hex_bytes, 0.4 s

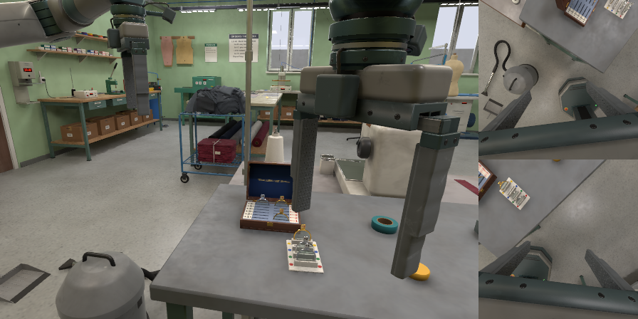R 116 158 274, 0 100 0, 48 0 -88, 128. L -232 74 651, 0 100 0, 49 0 -87, 128. Camera 364, 0 29 96, 100 -1 0

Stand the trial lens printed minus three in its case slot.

80080080080080080000087E8748347FA83583A285
